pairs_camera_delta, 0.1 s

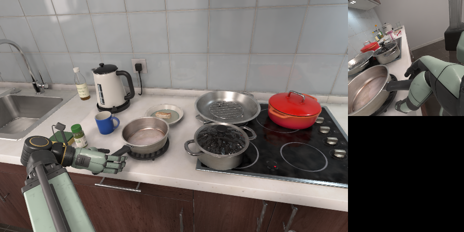R -207 138 744, 43 9 90, 85 28 -44, 63, tips 15 9 124, 21 88 125, 4 85 125, -13 86 122. Camera 583, -6 -83 -55

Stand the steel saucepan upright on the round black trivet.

position x=-1 y=-18 z=-11 rotation rx=+0.0 ry=-0.6 rz=-0.4 grip=-1 thumb thumb_x=+0 thumb_y=+1 thumb_z=+0 index index_x=+0 index_y=-3 index_z=+0 middle middle_x=+0 middle_y=+0 middle_z=+0 ring ring_x=+0 ring_y=-1 ring_z=+0
